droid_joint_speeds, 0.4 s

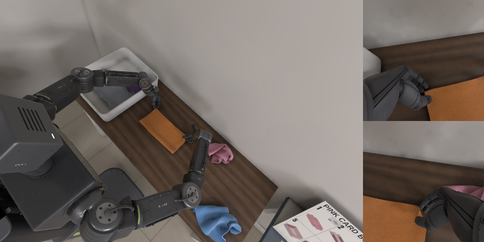R joints 56 29 -67 63 77 -63 52, 583 -121 832, -42 55 -72, 81 -14 -57, 17, tips 13 25 104, 18 55 105, 3 54 105, -11 54 102, -23 55 92. L joints 63 32 -81 62 88 -57 51, 588 138 834, -41 -55 -73, -81 -15 57, 16, tips 13 -26 104, 18 -54 105, 3 -54 105, -11 -54 102, -23 -55 92. Torso joints 758. Base. Camera 188 -304 1828, 40 24 -89, 70 -70 13

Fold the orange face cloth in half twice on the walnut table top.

[0.03, 0.01, 0.00, 0.02, 0.00, -0.04, -0.04, 0.65, 0.000, -0.013, 0.000, 0.000, 0.011, -0.002, 0.000, 0.010, -0.001, 0.000, 0.012, 0.000, 0.001, 0.013, 0.000, 0.03, 0.00, 0.01, 0.00, 0.00, -0.03, -0.04, 0.66, 0.000, 0.013, 0.000, 0.000, -0.010, 0.000, 0.000, -0.011, 0.000, 0.000, -0.011, 0.000, 0.000, -0.015, 0.000, 0.000, 0.000, 0.000, 0.000]
